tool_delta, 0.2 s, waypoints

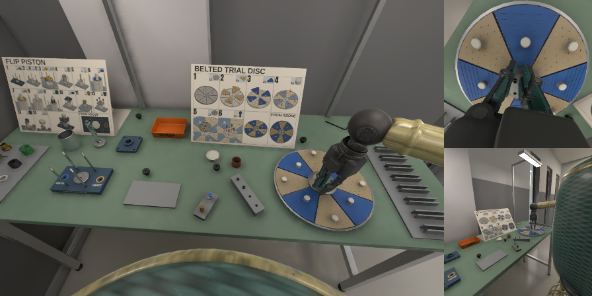R 320 545 353, -12 99 -6, -44 0 90, 16. Base. Head 17 47. Camera 602, 0 73 69, 100 0 0

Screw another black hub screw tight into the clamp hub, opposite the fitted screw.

R498493500507500449500 B500500500 E500500
